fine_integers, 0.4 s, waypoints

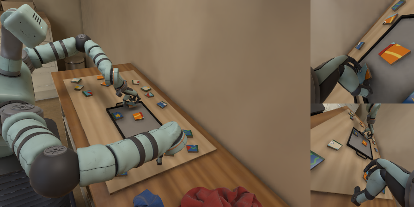R 501 -401 75, 0 0 -100, 45 89 0, 30, tips 12 10 91, 13 69 92, 6 36 62. L 574 -13 34, 0 1 -100, -100 -4 0, 20, tips 14 -17 91, 14 -61 92, 5 -38 53. Base. Camera 194 -817 627, 46 70 -54, 86 -49 10
50097,-40113,7462,-7292,-30537,59,2997,1242,990,9111,1309,6867,9160,563,3627,6182,57374,-1347,3371,-22597,21741,138,1978,1382,-1669,9059,1427,-6060,9162,540,-3754,5268,0,0,0

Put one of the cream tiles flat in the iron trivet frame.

50107,-40109,7457,-7293,-30539,70,3054,1236,984,9113,1320,6825,9166,564,3697,6140,57443,-1319,2101,-22574,21730,162,452,1401,-2170,8911,1521,-5368,8964,540,-3756,5259,0,-4,1
